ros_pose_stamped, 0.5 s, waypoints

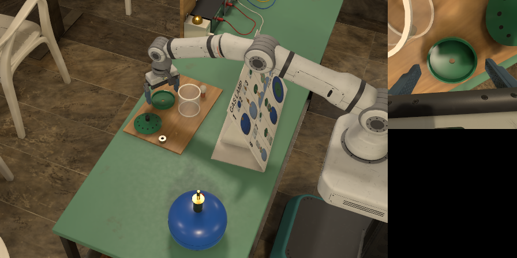R 807 -19 46, 0 0 -100, 57 82 0, 110. Base. Camera 227 1174 1414, 23 -60 -76, -93 -37 1
pose: {position: {x: 0.8074, y: -0.0187, z: 0.0456}, orientation: {x: 0.301, y: 0.954, z: -0.001, w: 0.001}}
gripper: {position: 0.1100}
base: {forward: 0.0000, left: 0.0000, turn_left: 0.000}

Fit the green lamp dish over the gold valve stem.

pose: {position: {x: 0.8079, y: -0.0186, z: 0.0249}, orientation: {x: 0.301, y: 0.954, z: -0.001, w: 0.002}}
base: {forward: -0.0001, left: 0.0000, turn_left: 0.000}
